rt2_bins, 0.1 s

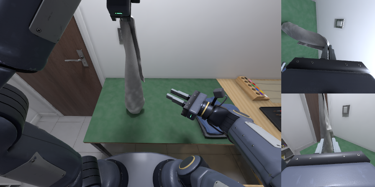R 339 -133 1127, 65 75 -10, 76 -65 0, 26. L 449 45 1378, 75 -1 -67, 67 -4 75, 3. Base. Head 0 49. Camera 49 0 1462, 66 0 -75, 0 -100 0

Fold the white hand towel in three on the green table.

0 128 128 128 128 128 128 195 128 128 128 128 128 128 252 128 128 128 128 128
